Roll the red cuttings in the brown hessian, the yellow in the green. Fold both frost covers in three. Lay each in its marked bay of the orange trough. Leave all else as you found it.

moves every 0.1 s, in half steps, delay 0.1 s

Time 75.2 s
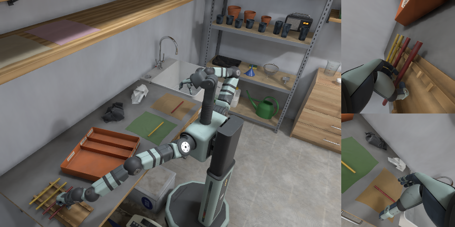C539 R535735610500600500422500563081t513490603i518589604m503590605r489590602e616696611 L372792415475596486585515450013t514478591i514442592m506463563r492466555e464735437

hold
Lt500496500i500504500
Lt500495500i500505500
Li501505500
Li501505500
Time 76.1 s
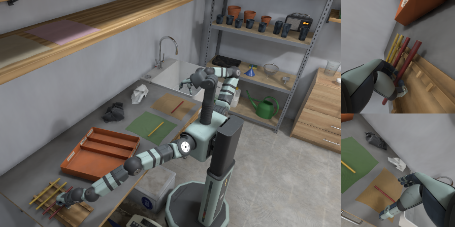C539 R535735610500600500422500563081t513490603i518589604m503590605r489590602e616696611 L372793415475596486585515450004t514473591i515451592m506463563r492466555e464735437

Lt500500499i500502499m500500499
Lt501498498i501503497m500500497r500500498
hold
Lt501494498i501505498m500500497r500500497
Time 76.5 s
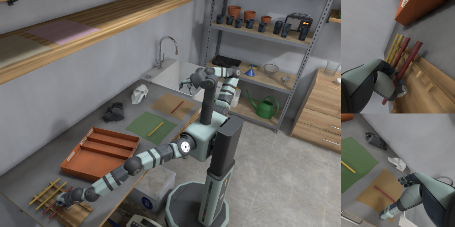C539 R535735610500600500422500563081t513490603i518589604m503590605r489590602e616696611 L372793415475596486585515450003t514473591i515453592m506463562r492466555e464735437

Lm500500497
Lt500495499r500500498
Lm500500497r500500498
Lr500500498
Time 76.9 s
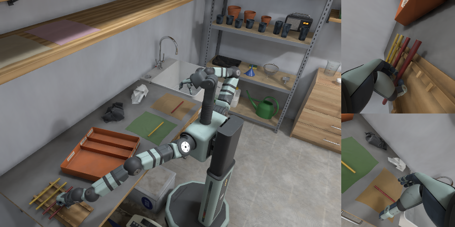C539 R535735610500600500422500563081t513490603i518589604m503590605r489590602e616696611 L372793415475596486585515450001t515472590i516454592m506463558r492466552e464735437

hold
Lm500500498r500499498
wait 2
L504490501
L504486501
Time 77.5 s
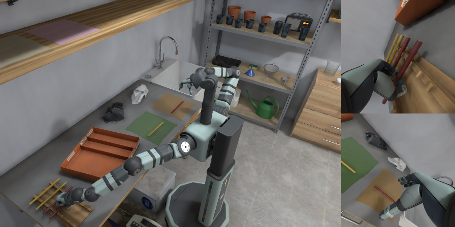C539 R535735610500600500422500563081t513490603i518589604m503590605r489590602e616696611 L372792415475596486585515450001t515472591i516454592m506463554r492465549e464734437

L503484500
L503484500
L503484500
L503484503
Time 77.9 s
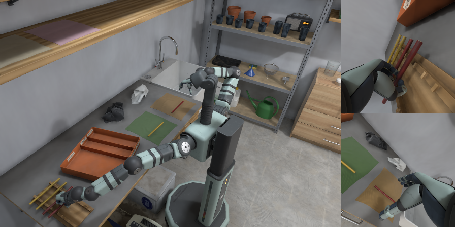C539 R535735610500600500422500563081t513490603i518589604m503590605r489590602e616696611 L372789415475596486585515450001t515472591i516454592m506463554r492465549e464733437

L504484501
L503484500
L503484500
L503486500
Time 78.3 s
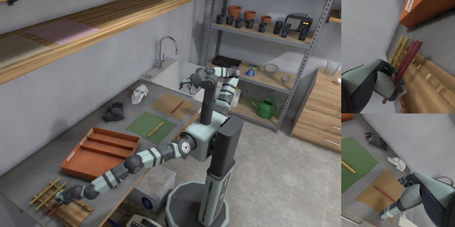C539 R535735610500600500422500563081t513490603i518589604m503590605r489590602e616696611 L372787416475596486585515450001t515472591i516454592m506463554r492465549e464732437

L504490501
hold
hold
hold
L503482503
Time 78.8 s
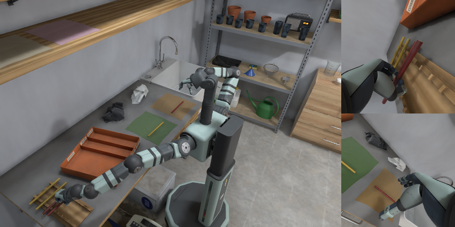C539 R535735610500600500422500563081t513490603i518589604m503590605r489590602e616696611 L372786416475596486585515450001t515472591i516454592m506463554r492465549e465731437

L503468506
L505454514
L508448523
L511446537
